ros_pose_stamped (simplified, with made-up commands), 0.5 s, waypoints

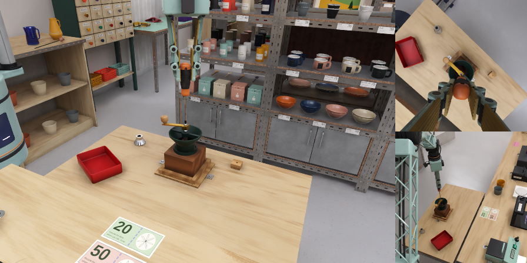R 775 257 1163, 0 0 -100, 80 60 0, 31. Base. Camera 1168 -457 1417, -38 78 -49, 89 45 2
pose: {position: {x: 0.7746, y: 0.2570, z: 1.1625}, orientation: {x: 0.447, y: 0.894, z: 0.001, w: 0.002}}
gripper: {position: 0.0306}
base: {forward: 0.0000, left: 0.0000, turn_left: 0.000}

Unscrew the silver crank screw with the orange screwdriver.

pose: {position: {x: 0.7757, y: 0.2581, z: 1.1606}, orientation: {x: 0.058, y: 0.998, z: 0.001, w: 0.002}}
gripper: {position: 0.0219}
base: {forward: 0.0001, left: -0.0002, turn_left: 0.000}
